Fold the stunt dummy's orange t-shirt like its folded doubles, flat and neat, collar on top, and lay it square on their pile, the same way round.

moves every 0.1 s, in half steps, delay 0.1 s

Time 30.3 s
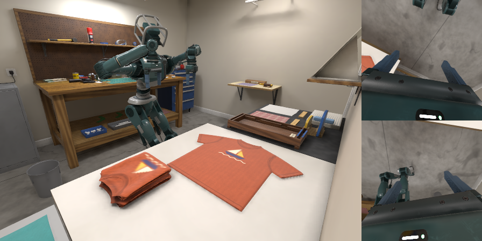C520 R461541500500600501460501409110e393519495 L518546570500600500541501591110e529487645

hold
B501499499
B504496498
B507492496
B511488493
B515484490
B518481489
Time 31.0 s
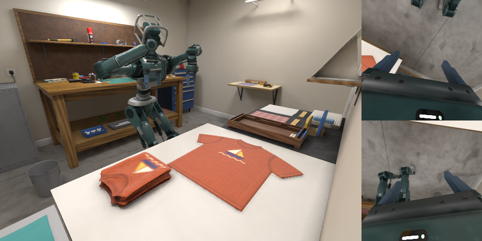C520 R461541496500600500459500409110e393519492 L518546566500600499542501591110e531487640

B521478487
B524474485
B526471483
B529468482
B531466480
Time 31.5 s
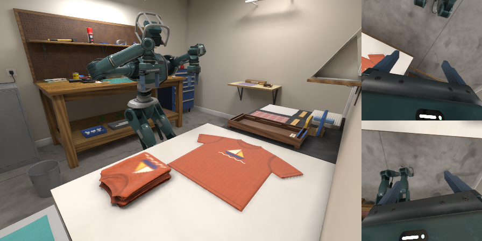C520 R459541478500600500454501411110e391518477 L520546544500600499547501589110e537487618

B533464479
B534463479
B535462478
B535461477
B535460477
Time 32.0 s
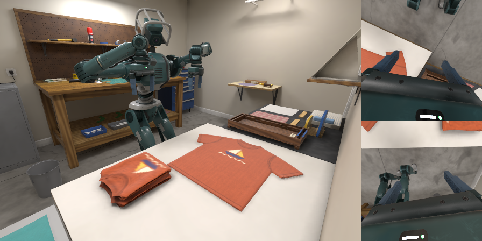C520 R456541451500600500447501415110e388518456 L522546512500600500553501585110e544487585

B536461477
B536461477
B535462478
B533463479
B531465480
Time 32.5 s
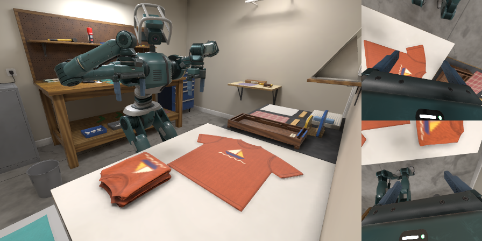C520 R449541422500600501440501420110e382518433 L520546477500600500560501580110e548487547

B530467481
B528470482
B525473484
B522476486
B520478488
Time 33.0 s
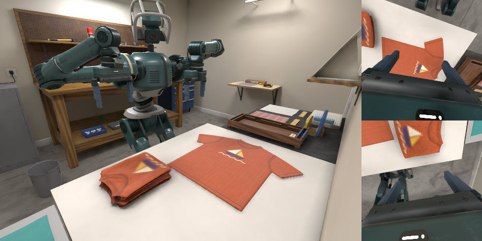C520 R442541399500600501434501424110e375518414 L516546449500600500566500575110e549487517

B517482489
B513486491
B509490494
B506494497
hold
